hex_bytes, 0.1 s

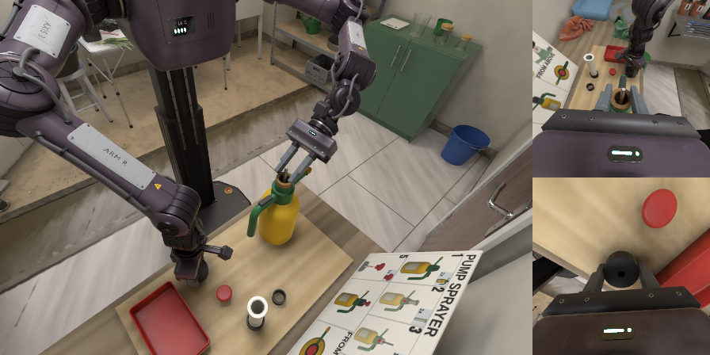R -137 702 266, 0 100 0, -7 0 -100, 57. L 78 453 403, -58 57 -59, -71 0 70, 32. Base. Camera 729, 5 76 65, 100 -7 0

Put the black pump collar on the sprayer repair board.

8008008008008008005968018008008037F3804FFF800800800
